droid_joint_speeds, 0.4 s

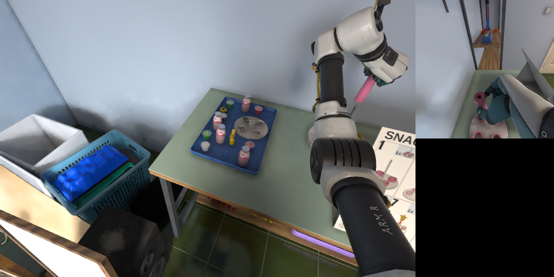R joints 73 30 55 -37 -98 112, 561 -662 302, 46 -48 -75, -73 -69 0, 11, tips 15 28 124, 16 63 125, 6 45 63, -10 43 56, -22 42 51. Torso joints 236. Base. Head -14 37. Camera 147 -35 575, 68 -19 -71, -24 -97 2

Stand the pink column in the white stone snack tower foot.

[0.03, 0.00, -0.11, -0.04, 0.04, 0.07, 1.00, 0.000, 0.000, 0.000, 0.000, 0.000, 0.000, 0.000, 0.000, 0.000, 0.000, 0.000, 0.000, 0.000, 0.000, 0.000, 0.000, 0.000, 0.000, 0.000, 0.00, 0.00]
